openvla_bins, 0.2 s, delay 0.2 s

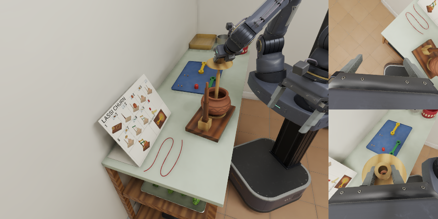R 272 -248 934, -9 12 99, 97 -20 11, 39. L 361 18 562, -24 82 52, -31 -58 76, 110. Base. Camera 781, -9 -77 -63

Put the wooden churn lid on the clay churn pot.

130 141 139 128 128 128 67 128 128 128 128 128 128 255 128 128 128
